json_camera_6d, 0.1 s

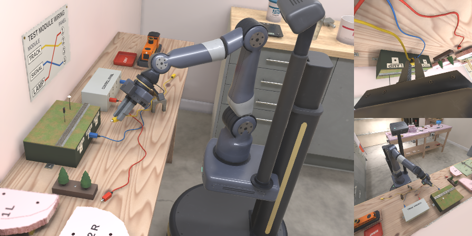R -195 -8 1238, -61 79 -1, 62 47 -62, 12. Base. Camera 771, 10 -84 -54
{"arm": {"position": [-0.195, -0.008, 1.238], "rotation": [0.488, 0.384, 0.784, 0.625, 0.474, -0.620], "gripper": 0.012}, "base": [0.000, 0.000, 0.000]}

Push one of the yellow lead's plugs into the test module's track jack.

{"arm": {"position": [-0.203, 0.017, 1.206], "rotation": [0.548, 0.447, 0.707, 0.488, 0.516, -0.704], "gripper": 0.000}, "base": [0.000, 0.000, 0.000]}
